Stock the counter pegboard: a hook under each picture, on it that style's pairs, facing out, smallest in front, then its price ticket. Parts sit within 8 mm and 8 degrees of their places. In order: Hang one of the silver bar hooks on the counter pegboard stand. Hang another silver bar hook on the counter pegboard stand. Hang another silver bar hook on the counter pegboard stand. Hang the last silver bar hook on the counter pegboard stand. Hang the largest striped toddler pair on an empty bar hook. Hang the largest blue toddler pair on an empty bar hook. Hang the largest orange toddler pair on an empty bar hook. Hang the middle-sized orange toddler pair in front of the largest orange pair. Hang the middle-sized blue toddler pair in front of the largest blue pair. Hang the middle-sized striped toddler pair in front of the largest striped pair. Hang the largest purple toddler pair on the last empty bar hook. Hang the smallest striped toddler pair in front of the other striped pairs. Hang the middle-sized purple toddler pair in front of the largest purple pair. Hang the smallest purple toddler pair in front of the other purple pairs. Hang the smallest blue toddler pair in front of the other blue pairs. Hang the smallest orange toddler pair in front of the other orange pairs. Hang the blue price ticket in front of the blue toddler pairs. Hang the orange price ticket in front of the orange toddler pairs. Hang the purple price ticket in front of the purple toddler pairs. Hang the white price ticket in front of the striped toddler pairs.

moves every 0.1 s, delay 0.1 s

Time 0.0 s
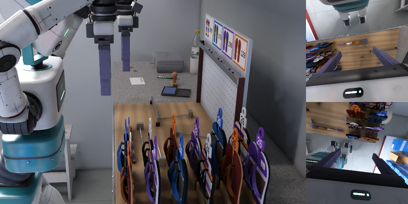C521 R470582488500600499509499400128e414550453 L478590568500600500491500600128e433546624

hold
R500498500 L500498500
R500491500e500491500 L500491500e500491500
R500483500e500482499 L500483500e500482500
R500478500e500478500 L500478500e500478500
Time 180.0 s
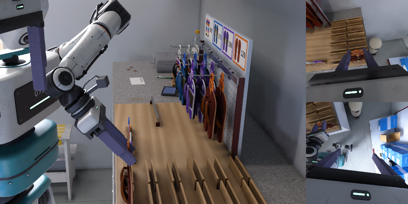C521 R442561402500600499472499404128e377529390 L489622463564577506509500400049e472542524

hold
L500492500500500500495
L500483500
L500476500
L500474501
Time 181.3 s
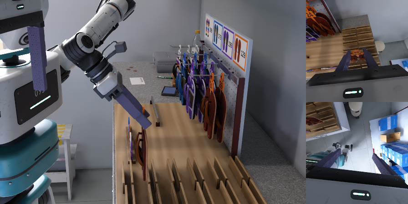C521 R442561402500600499472499404128e377529390 L499606487564577505509499400049e475537554

L521493549e494508552
L522492549501498499500e492512551
L521492549e490517550
L520491549e487520550
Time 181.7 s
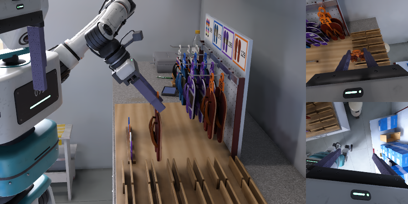C521 R442561402500600499472499404128e377529390 L509603508564577506510500400049e473541579

L518491550e484524549
L518492549e482526545
L520492546e482526538
L523493540500500500500e485524529
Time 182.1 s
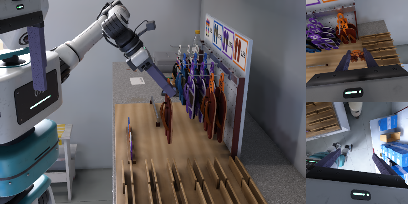C521 R442561402500600499472499404128e377529390 L518599530564576506510500401049e467552601

L523495527e491516517
L520497515
L512499506
L505499501
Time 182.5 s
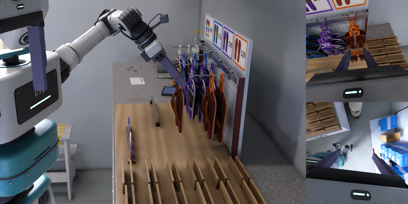C521 R442561402500600499472499404128e377529390 L528597543564577506510500400049e462560609

hold
hold
hold
L505500500
